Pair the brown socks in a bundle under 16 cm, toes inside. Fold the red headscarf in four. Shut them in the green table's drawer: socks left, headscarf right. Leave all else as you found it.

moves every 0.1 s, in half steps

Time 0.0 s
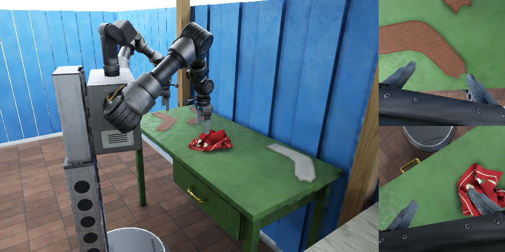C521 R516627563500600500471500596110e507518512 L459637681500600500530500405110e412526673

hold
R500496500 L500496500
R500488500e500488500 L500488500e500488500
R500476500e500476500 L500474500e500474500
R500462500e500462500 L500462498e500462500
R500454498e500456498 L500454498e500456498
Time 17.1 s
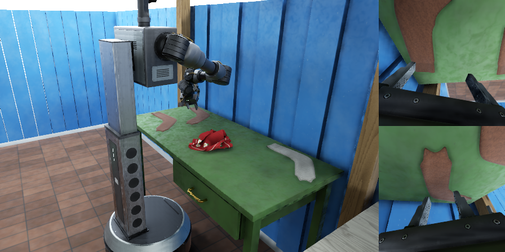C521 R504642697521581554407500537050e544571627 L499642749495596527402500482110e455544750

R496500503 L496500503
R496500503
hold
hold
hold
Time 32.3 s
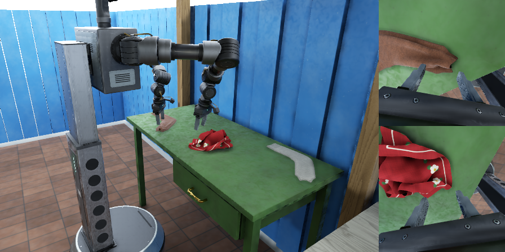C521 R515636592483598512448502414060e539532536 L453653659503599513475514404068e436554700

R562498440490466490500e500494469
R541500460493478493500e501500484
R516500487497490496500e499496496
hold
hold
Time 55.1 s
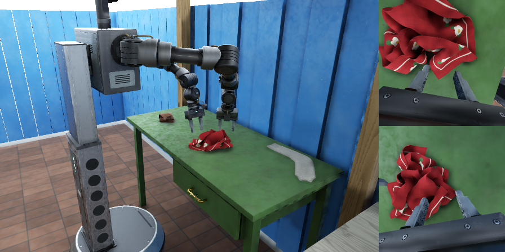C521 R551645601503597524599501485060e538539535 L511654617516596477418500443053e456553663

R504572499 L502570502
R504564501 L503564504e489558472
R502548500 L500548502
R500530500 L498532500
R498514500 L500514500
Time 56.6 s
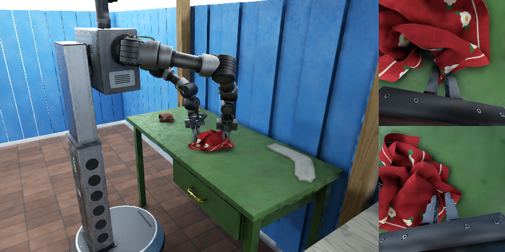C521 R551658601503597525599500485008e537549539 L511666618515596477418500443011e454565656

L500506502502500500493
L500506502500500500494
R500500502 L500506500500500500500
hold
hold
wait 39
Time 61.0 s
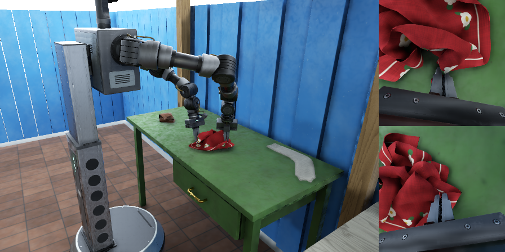C521 R551658601503597525599500485003e537549539 L512666618516596477418500443003e454565656

R500456500 L500462502
R502412502500502500500 L501418506
R507394505498506500500 L506394519502496498500
R508406509496512501500 L505400536503492495500e503426560
R515420514494520501500 L511410559505488493500
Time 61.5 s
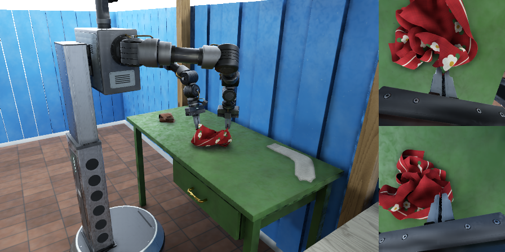C521 R553638602505597523598500480003e539538535 L513646623519596480420503440003e455553667

R522432518494528503500e502454522 L517418578507484493500
R526440522494532503500 L520424586509482492500
R526440522494532501500 L520426586509482492500
R524438520494532501500 L520426586509482492500
R524438520494532501500 L518424588509482492500
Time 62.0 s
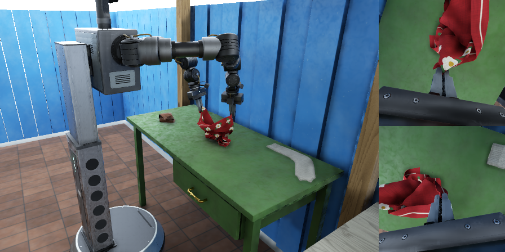C521 R559622607508598517588501453003e538527541 L518627645528596490431513429003e452538682

R526438520494532501500 L518424586508482490500
R526440520492530501500 L518428586508482490500e478446537
R526438520494532501500 L520426586509482492500e479444530
R524438520494532501500 L520426586509482492500e482448524
R526438518494532501500 L521424578508482490500e483452519
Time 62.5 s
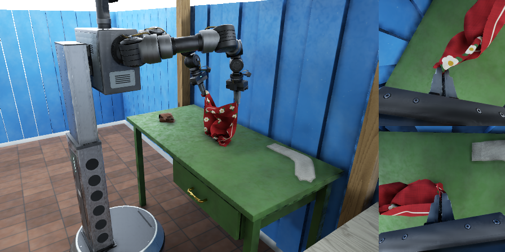C521 R566606612510599509572499431003e537519551 L523607666536593502444523420003e447524691

R530436517496530501500 L521426571506482491500e484456515
R534432516504532501500 L524426563506482489500
R538430517514534499500 L524426553504484487500
R539430515520534498500 L526426544503484485500
R541428513520534496500 L527424536503484485500
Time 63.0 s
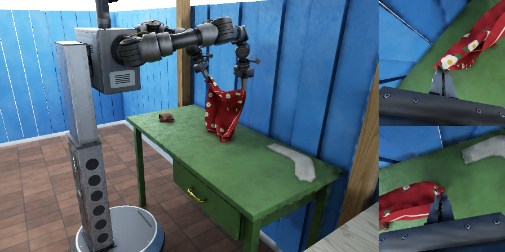C521 R575588616513598514549506413003e535512555 L530588681545588511460532414003e443514694

R541424513520534498500 L527426534503484485500
R541424515520534498500 L529424535503486483500
R542426517520532498500 L527428536503486483500e495466495
R544426516520534496500 L527426536503484483500e493464493
R543426514520534496500 L527426536503484485500
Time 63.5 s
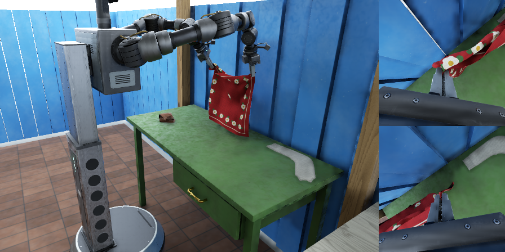C521 R586569620521594526522521405003e533506554 L537569690555581520477538410003e441506693

R539430513520532496500 L526428532501486486500
R524454510514520497500 L516454521
L506482509501496496500
hold
hold
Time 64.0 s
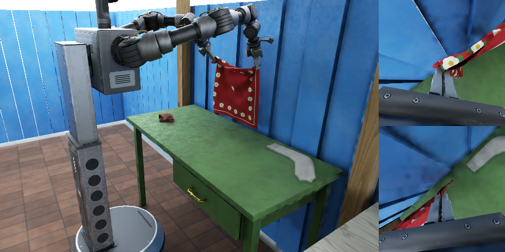C521 R590562621526592530511528405003e532503555 L540561693558578524484540410003e441503692

hold
R500500498
hold
hold
hold
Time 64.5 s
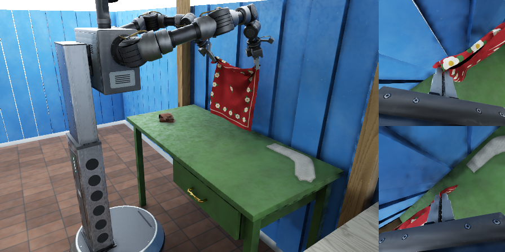C521 R590562621526592530511528405003e532503555 L540561693558578524484540410003e441503692

hold
hold
hold
hold
hold
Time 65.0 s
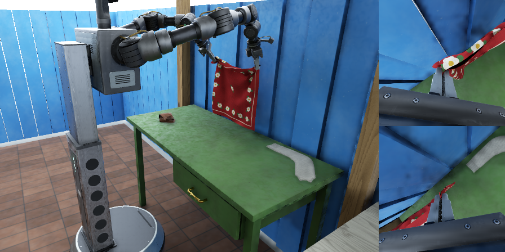C521 R591562621526592530511528405003e532503555 L540562693558578524484540410003e441503692

hold
hold
hold
hold
hold
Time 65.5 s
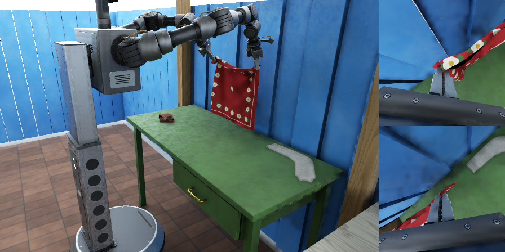C521 R591562621526592530511528405003e532503555 L540562693558578524484540410003e441503692

hold
hold
hold
hold
hold
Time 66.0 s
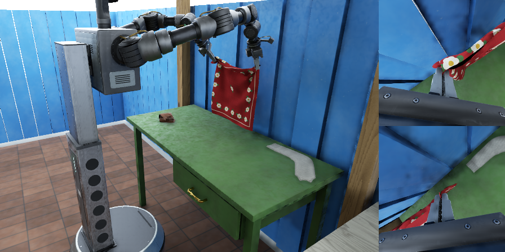C521 R591562621526592530511528405003e532503555 L540562693558578524484540410003e441503692

hold
hold
hold
hold
hold
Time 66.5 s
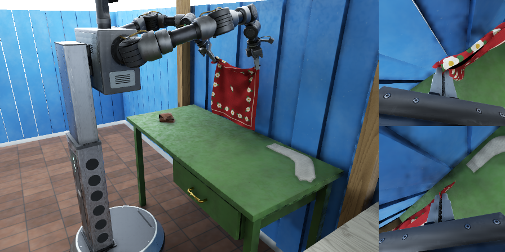C521 R591562621526592530511528405003e532503555 L540562693558578524484540410003e441503692

hold
hold
hold
hold
hold
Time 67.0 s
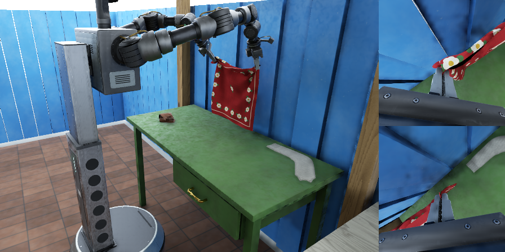C521 R591562621526592530511528405003e532503555 L540562693558578524484540410003e441503692

hold
hold
hold
hold
hold
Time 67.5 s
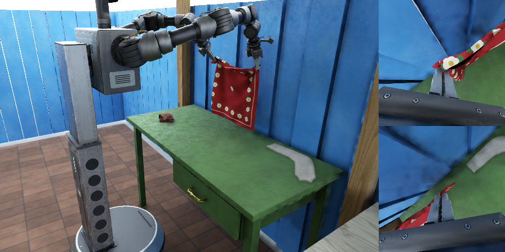C521 R591562621526592530511528405003e532503555 L540562693558578524484540410003e441503692

hold
hold
hold
hold
hold
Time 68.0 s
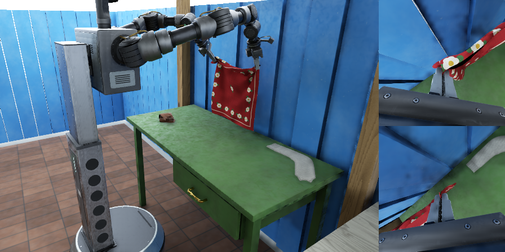C521 R591562621526592530511528405003e532503555 L540562693558578524484540410003e441503692

hold
hold
hold
hold
hold
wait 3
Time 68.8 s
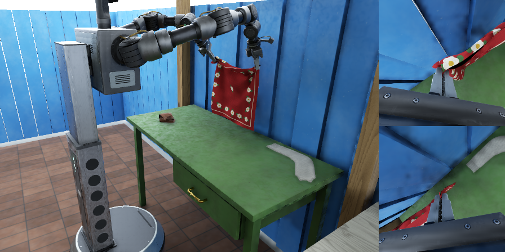C521 R591562621526592530511528405003e532503555 L540562693558578524484540410003e441503692

R476532480501508506500 L475532484498500502500
R452564462504516511500 L447564467497500505500
R440582448506520513500e526546402 L433582457495500507500e479528539
R438578449506520513500 L435576455495500507500e485526529
R434578449503520514500 L430580454495500507500e488528525
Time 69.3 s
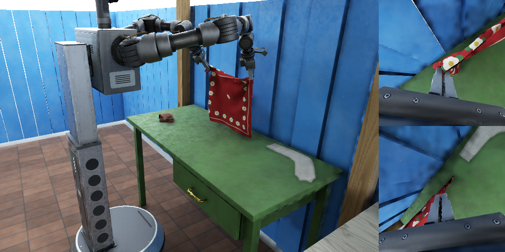C521 R580576613523593530497532405003e536511538 L528576686555581522482537409003e437508699

R430576450500520512500 L430576454495502507500
R430574452500520512500 L430576452495502507500
R430574452502520512500 L430574452496502509500
R430574450502520512500 L430574450496502509500
R431572448500518512500 L432572450494500509500
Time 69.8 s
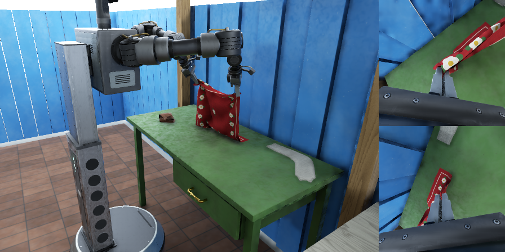C521 R562595600519594528477532408003e538523522 L510595674550585518479532408003e436517703

R429572448500520512500 L429574448494500509500e506540501
R430572452500520512500 L430572450495502507500e509538496
R428574452500520512500 L430574450495502507500e509542494
R430574452500520512500 L430572452496502509500e515548491
R429574448501520514500 L430574450494502509500e514548489
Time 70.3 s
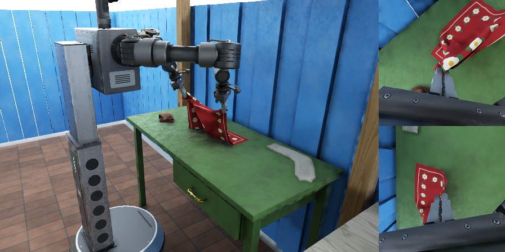C521 R544614588514596525458529414003e536533511 L492614661544589514476527407003e438528702

R431574448503520514500e486538458 L430574450494502509500e512552488
R431574448502520512500 L431572448496502509500e517554481
R432570452502520510500 L432570450495500507500
R430574450500518512500 L430576450495500507500
R430572450500520512500 L430574452496502509500
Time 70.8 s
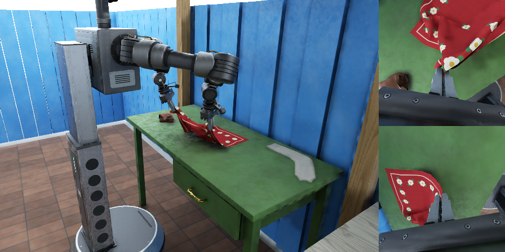C521 R526633575508597525441524423003e532544502 L474633648538592509473520406003e441543697

R432572450500520512500 L432572452496502509500
R430574452500520512500 L432572450494502509500e503568473
R430574452500520510500 L432574450495504507500e500572469
R432574452499522508500 L432574452495506507500e493574471
R434576451499522508500 L430576454495506507500e485578472
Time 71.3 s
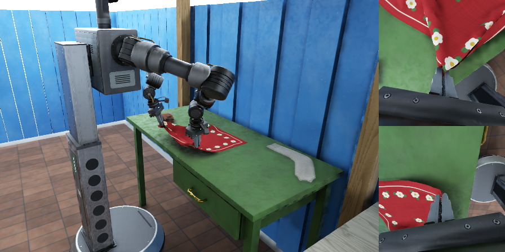C521 R508652563503597524426518435003e526555494 L457652636532595504469515406003e442562689

R439572454499522508500 L437572457497506507500
R462544470501514506500 L460546473499504504500
R486516488 L486516488498502502500
hold
hold
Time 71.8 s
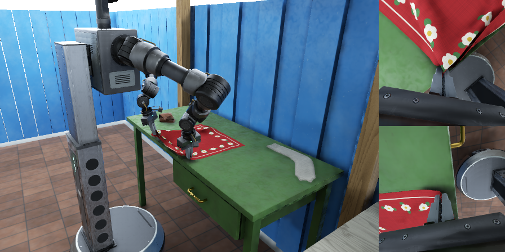C521 R500662556502597524419515443003e522561490 L448662630528596502466512407003e439572686

L500500502
hold
hold
hold
hold
hold
